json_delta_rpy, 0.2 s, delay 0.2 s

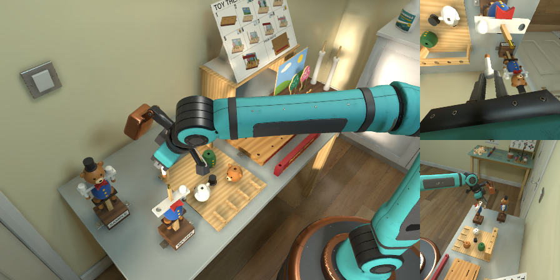R 537 503 274, 47 19 -86, -38 92 0, 19. Camera 69 709 875, 54 -42 -73, -62 -79 0

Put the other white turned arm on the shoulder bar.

{"arm": {"position": {"x": -20.3, "y": 10.6, "z": -4.5}, "grip": 0.00}}
